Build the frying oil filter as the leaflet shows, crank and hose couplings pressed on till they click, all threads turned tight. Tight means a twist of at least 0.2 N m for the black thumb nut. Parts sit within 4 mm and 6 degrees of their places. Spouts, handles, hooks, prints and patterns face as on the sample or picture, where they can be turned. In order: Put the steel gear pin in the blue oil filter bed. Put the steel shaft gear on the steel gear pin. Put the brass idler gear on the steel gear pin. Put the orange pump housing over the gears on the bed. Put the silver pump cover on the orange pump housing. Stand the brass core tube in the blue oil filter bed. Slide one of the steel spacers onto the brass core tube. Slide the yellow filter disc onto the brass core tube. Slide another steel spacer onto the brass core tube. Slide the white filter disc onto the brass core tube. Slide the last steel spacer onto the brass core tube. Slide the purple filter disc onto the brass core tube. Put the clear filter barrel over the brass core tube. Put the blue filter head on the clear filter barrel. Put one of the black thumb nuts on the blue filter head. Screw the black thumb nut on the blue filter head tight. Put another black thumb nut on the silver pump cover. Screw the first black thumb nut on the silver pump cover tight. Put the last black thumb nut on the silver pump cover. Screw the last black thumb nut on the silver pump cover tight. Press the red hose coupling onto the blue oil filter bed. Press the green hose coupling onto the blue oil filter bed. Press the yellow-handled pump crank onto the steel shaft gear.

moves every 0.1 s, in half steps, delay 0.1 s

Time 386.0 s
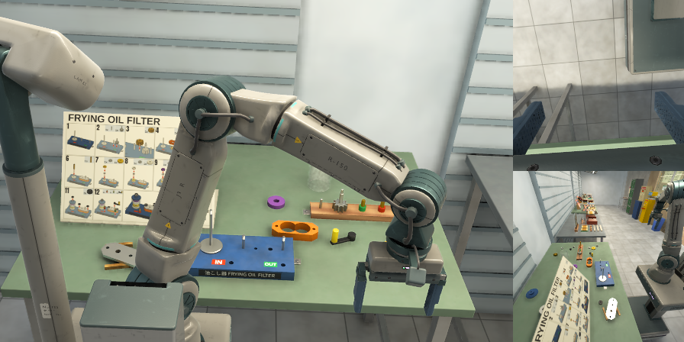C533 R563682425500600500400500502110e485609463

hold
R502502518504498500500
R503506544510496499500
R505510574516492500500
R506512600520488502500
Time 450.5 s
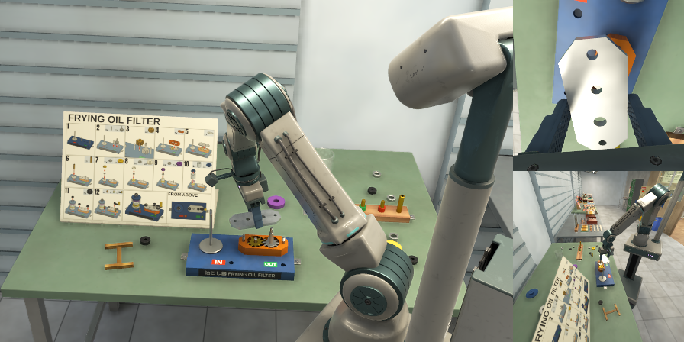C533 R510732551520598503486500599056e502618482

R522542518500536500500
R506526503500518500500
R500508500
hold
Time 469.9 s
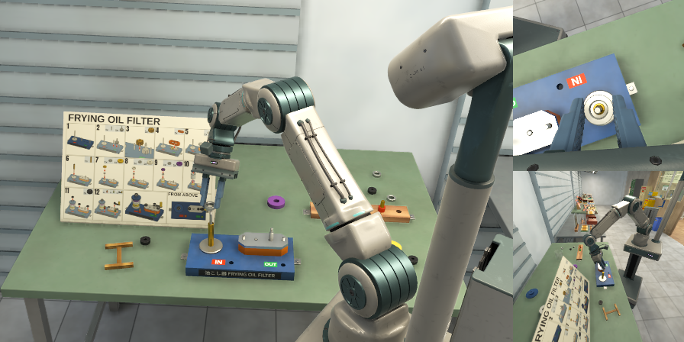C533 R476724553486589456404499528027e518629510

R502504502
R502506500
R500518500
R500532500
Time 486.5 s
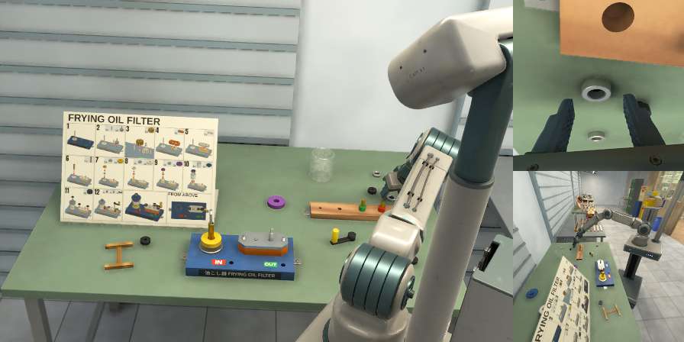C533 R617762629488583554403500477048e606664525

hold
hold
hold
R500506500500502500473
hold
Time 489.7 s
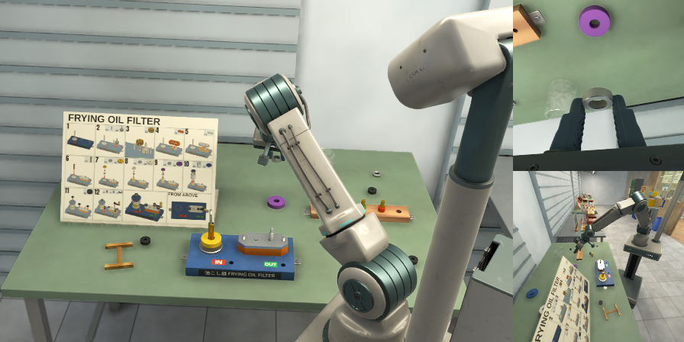C533 R516718604515583554404500528027e504625494

R416482405500514500500
R420484401500514500500
R422486398500516500500e437514393
R422492398500516500500
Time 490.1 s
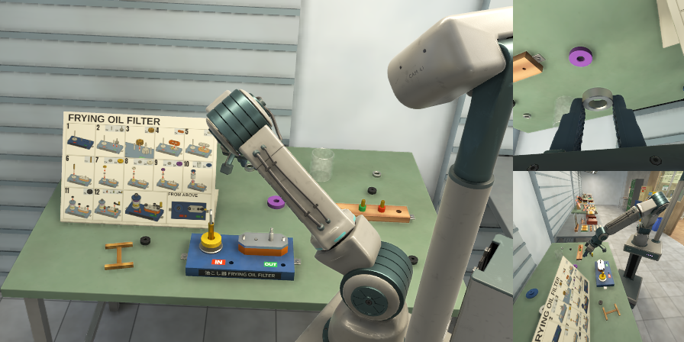C533 R498714583521583552408499538027e490626472

R422500398500514500500
R428514402500514498500
R435528411500514500500
R455542439500512500500
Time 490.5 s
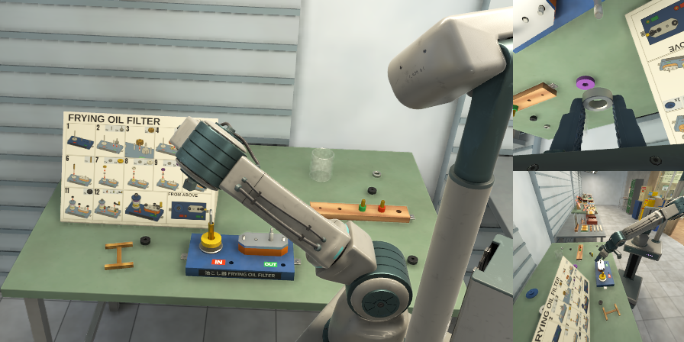C533 R482716561527583549413499549027e481632452

R476544469500508500500
R491530491
hold
hold
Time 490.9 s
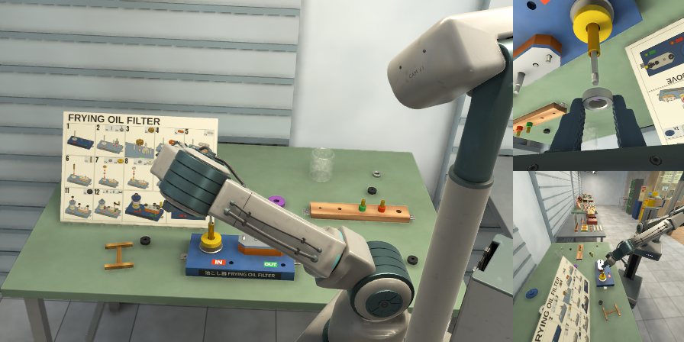C533 R477723554529583548415499553027e477637449

hold
R500506498
R499512494
R500510496
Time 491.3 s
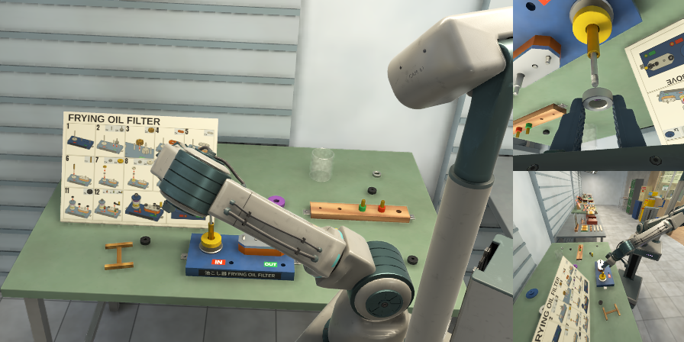C533 R477724554529583548415499553027e477637449

R500510498
R502520500
R500532500
R500546500
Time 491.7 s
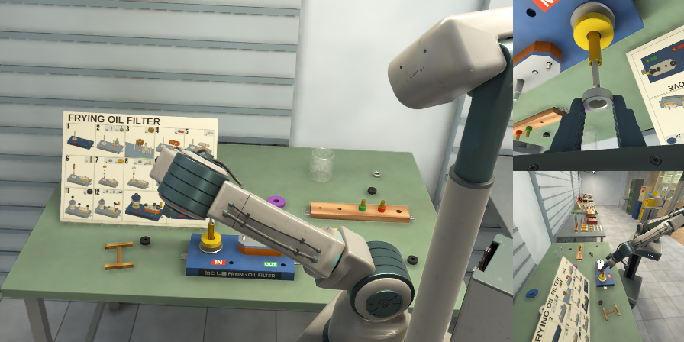C533 R477726554529583548415499553027e477638449

R496562496
R498548498
R498532496
R498516496
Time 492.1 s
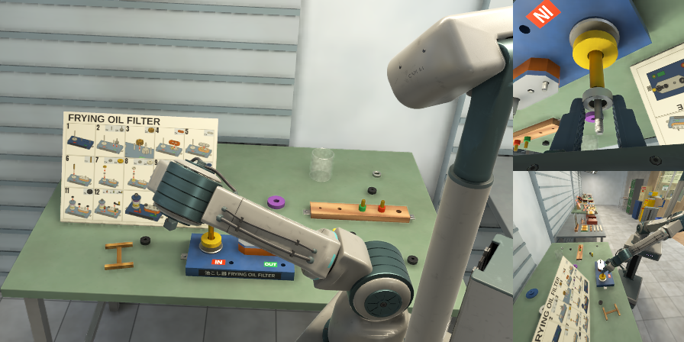C533 R477737554530583548415499553027e474644452

hold
hold
R498530498
R498554498
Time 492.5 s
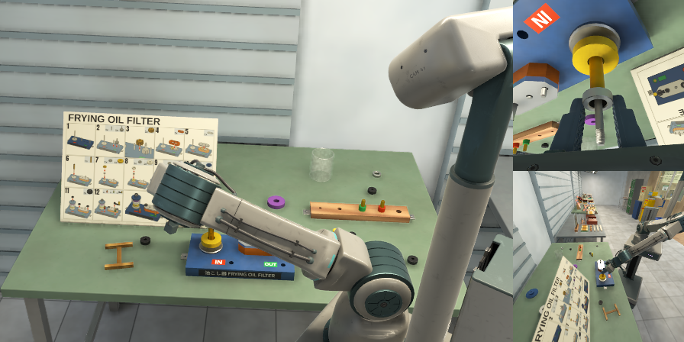C533 R477738554529582549415499553027e473645452

R498574498
R498582498492500501504
R498548496
R500506496500500500510
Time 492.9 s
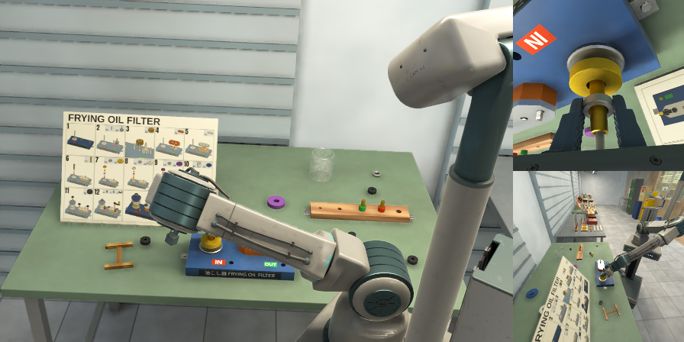C533 R477749555530583548415500553027e471651455

R498498498500500500509
hold
hold
R502500500
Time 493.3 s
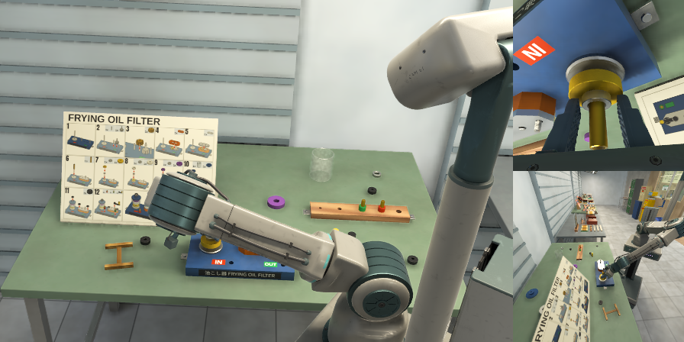C533 R477750554529583548415499553036e471651455

R502500500
hold
hold
hold
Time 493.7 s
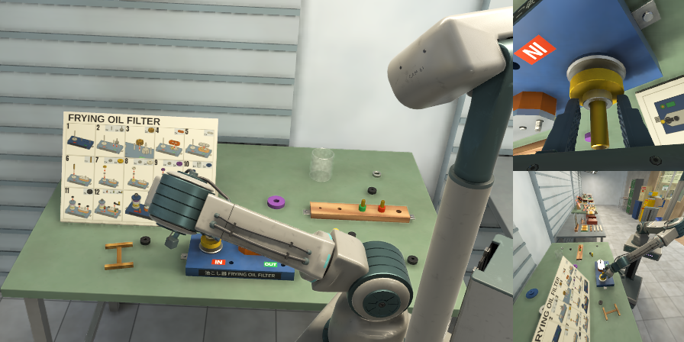C533 R477750554529583548415499553036e471651455

hold
R498474500498500502500
R500444500494498503500
R509418505489498505500
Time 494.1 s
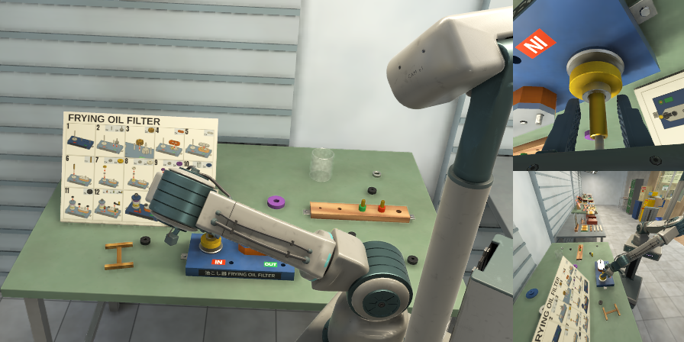C533 R477744554528584547415499552036e473646455

R520404512485498510538
R533400520483498510500
R543402527481498510500
R546404533481498510500e567428542
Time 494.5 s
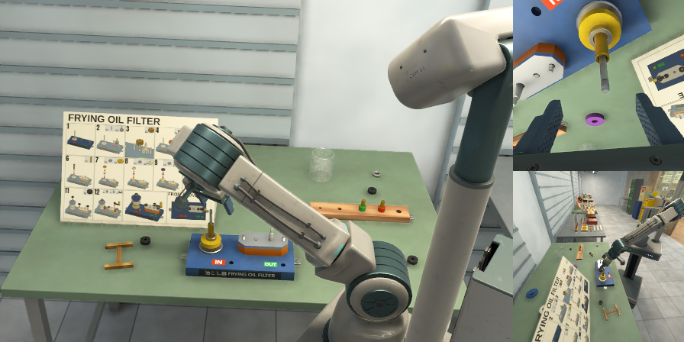C533 R483722558521591536414499551074e487626462

R551406536483498510500
R551408536483498510500
R551408536481498510500
R551410536481498508500
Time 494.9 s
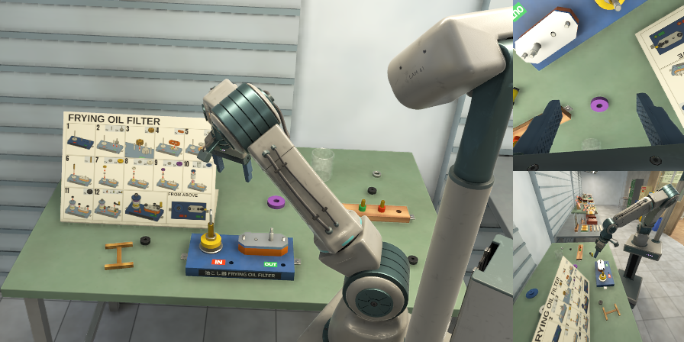C533 R493704565514596526413499550074e498616469

R546416533483498508500
R535436526487498508500
R524456517493500505500
R511476509496500502500
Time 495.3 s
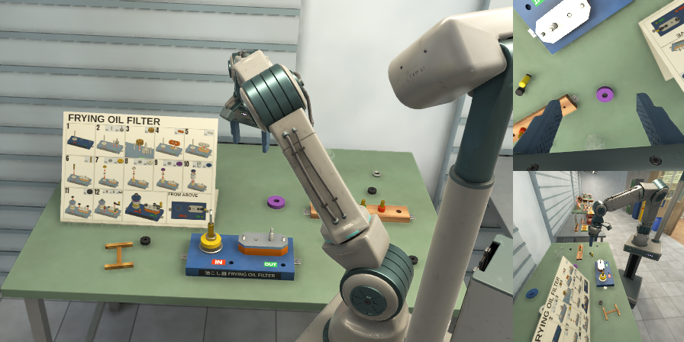C533 R503688572508599515412499548074e509611478

hold
hold
hold
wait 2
B507500504
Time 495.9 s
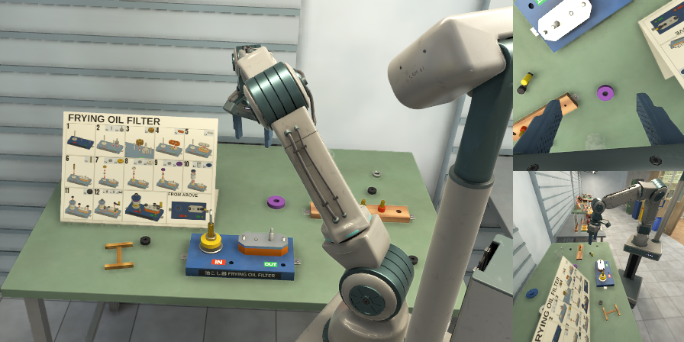C533 R503686572507599514412499548074e511610479

B518500511
B531501521
B543501529
B552502534
